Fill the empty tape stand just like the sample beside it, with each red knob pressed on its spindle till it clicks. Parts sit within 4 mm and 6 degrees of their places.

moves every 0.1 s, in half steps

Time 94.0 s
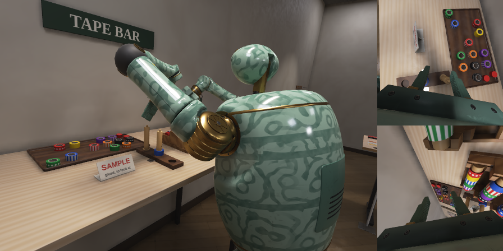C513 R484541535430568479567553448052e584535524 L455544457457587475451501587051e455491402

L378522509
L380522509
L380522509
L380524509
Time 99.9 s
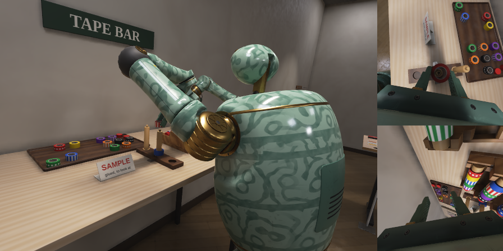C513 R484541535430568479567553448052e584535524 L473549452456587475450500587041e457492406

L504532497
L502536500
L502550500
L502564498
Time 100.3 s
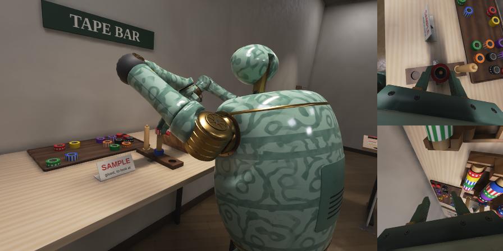C513 R484541535430568479567553448052e584535524 L474558452456586475450500587041e455498409

L502572498
L502570498
L502552498
L502532500
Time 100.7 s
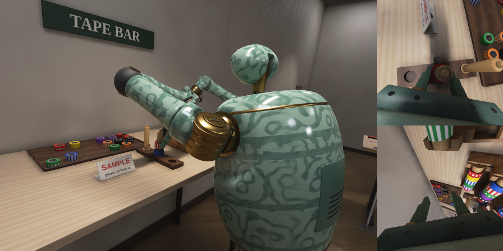C513 R483541535430568479567553448052e584535524 L474572452456586475450500587041e452507412

L502514500
L502506498500500500510
L502500498500500500509
hold
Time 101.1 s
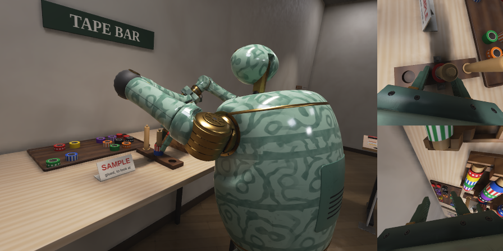C513 R484541535430568479567553448052e584535524 L474574452456586475450500587050e452509413

L500498500
hold
hold
hold
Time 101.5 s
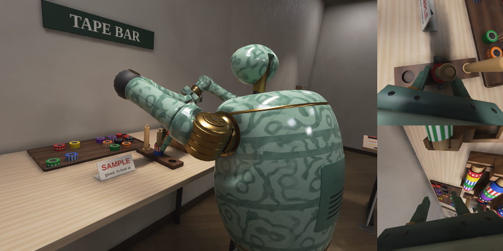C513 R484541535430568479567553448052e584535524 L474574452456586475450500587050e452508413

L502484500
L504462501
L507430503
L502408502500504500500
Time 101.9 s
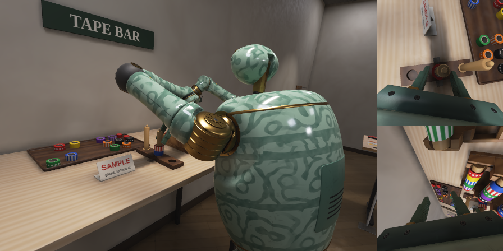C513 R483541535430568479567553448052e584535524 L474564453456586475451500587050e453503412

L470414488502512498500
L433438471501520496500
L407476459501526496500
L396506454499528496500
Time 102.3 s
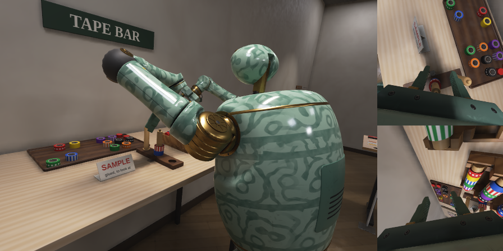C513 R483541535430568479567553448052e584535524 L460554447456588484465500594050e450495396

L392520453500530498500
L392520453500530498500
L394520453502530500500
L392520453502530500500
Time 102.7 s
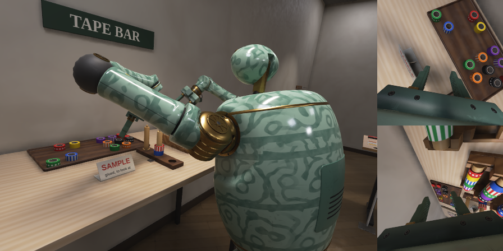C513 R484541535430568479567553448052e584535524 L436558437455589494486500599050e442502374

L392522453500530502500
L392522453500530502500
L392520453501530504500
L390520453501530504500
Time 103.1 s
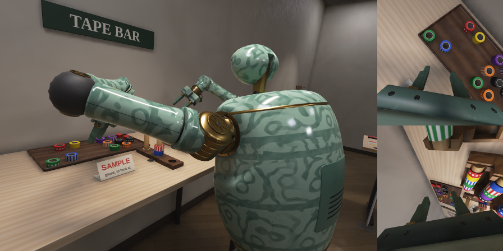C513 R484541535430568479567553448052e584535524 L413563428454589505509499600050e440513354

L392520453499530504500e503558439
L394520453499530506500
L403518457501526506500
L418514463501522506500
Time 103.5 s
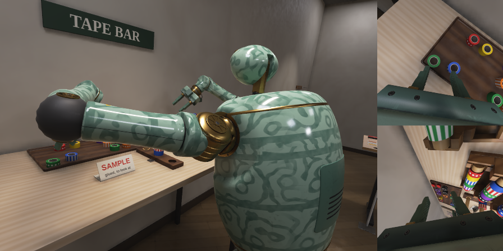C513 R483541535430568479567553448052e584536525 L392567419454588515529499596050e442523343

L444510474501514506500
L465506485501508504500
L483502492500504502500
hold
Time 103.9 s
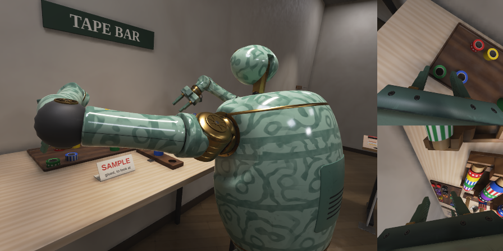C513 R483541535430568479567553448052e584536525 L385568416453587518535499594050e442526341

hold
hold
hold
L501512504
L499526506
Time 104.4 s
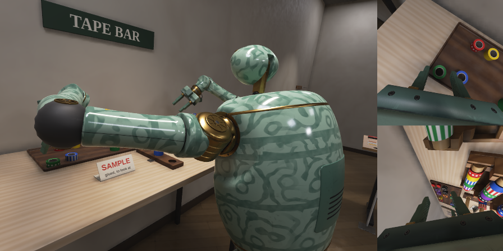C513 R484541535430568479567553448052e584536525 L385570417453587518535500594050e442526341

L497544507
L499554504
L500548502
L500530500
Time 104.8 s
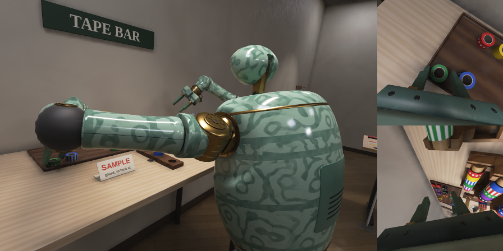C513 R483541535430568479567553448052e584536525 L384580418453587518535500594050e441528342

L502514498
L502504498500500500487
hold
L500496500
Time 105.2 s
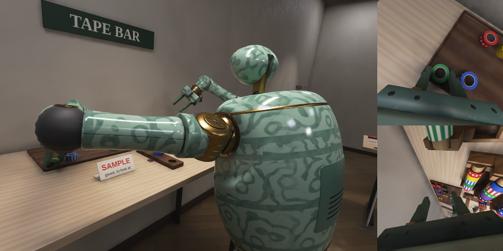C513 R484541535430568479567553448052e584536525 L384581418453587518535500594041e441528342

hold
L502496500500500500495
L502498500
hold
L500496498
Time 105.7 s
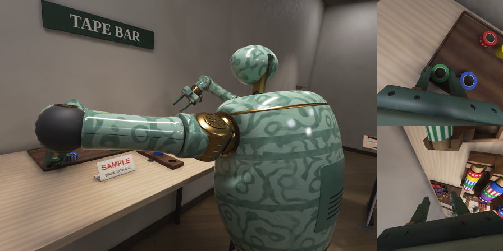C513 R484541535430568479567553448052e584536525 L384581418453587518535500594041e441528343

L500482498
L504464501
L528442512e500482500
L556430522500498500500e505474503
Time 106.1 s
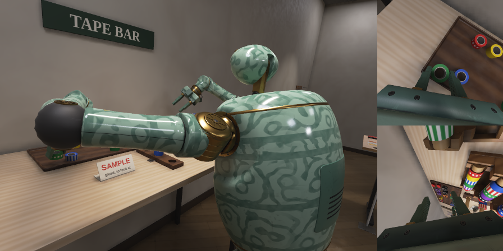C513 R483541535430568479567553448052e584535524 L388572419453586518535500594041e441527342

L583436532e503472508
L601450540500496500500
L608458545
L610456547500498498500
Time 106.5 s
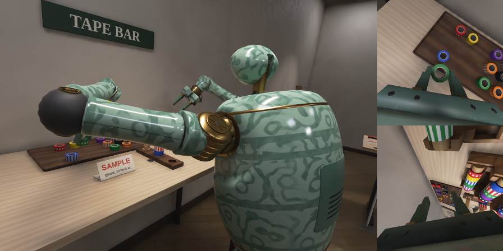C513 R483541535430568479567553448052e584535524 L409561428452586516533500595041e441521345

L611456545500496498500
L611458545e500442555
L611458545500498498500e503440560
L611456545500498498500e506442568
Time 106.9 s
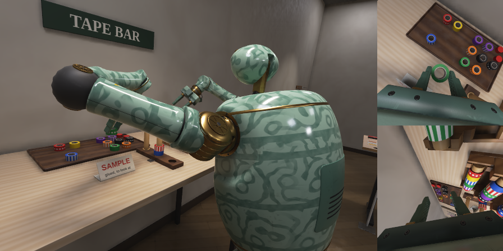C513 R483541535430568479567553448052e584535524 L432552437452586515530500595041e441510356

L611458545502496498500e511444579
L612460547e518442582
L614464546500498500500
L613474544500498500500
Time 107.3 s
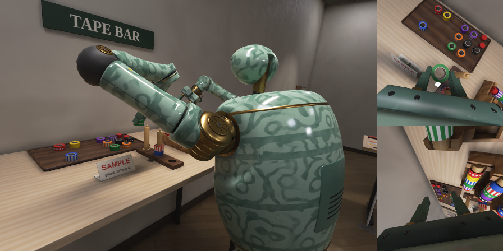C513 R484541535430568479567553448052e584535524 L456544446451586514528500596041e445497373

L605494540500496498500
L590512536
L562516525
L538514515
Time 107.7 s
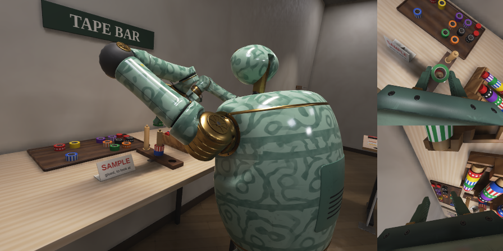C513 R484541535430568479567553448052e584535524 L472546452451586513527501596041e450492390

L519508505
hold
hold
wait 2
L502510500
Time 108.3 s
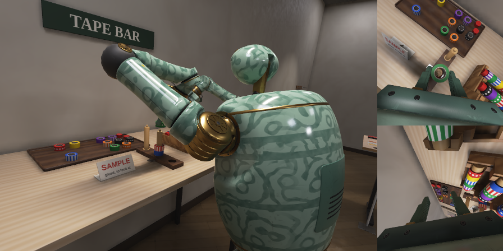C513 R484541535430568479567553448052e584535524 L473547453452587513527500596041e450493393

L500522500
L500528498
L500530498
L502538498
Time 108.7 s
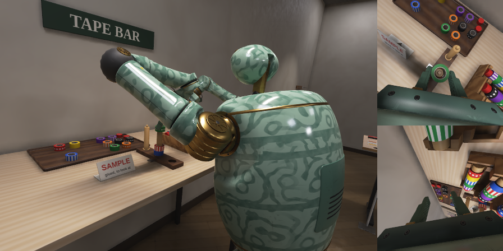C513 R484541535430568479567553448052e584535524 L473553453452587513527500596041e449496394

L502548500
L502554500
L502556498
L502542498
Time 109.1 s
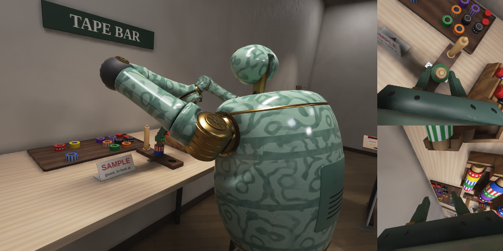C513 R484541535430568479567553448052e584535524 L473564453452587513526500596041e447502398

L502524498
L502510500
L502504500500500500510
L500500498500500500509
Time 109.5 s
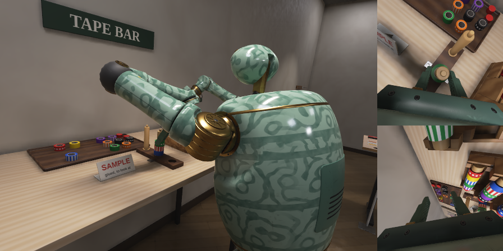C513 R484541535430568479567553448052e584535524 L473568453452587513526500596041e447504399

hold
hold
L502500500
hold
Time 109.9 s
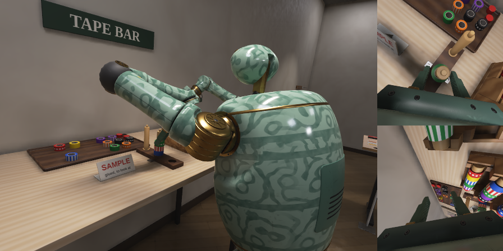C513 R484541535430568479567553448052e584535524 L473568453452587513527500596050e447504399

hold
hold
L502482498
L506462497
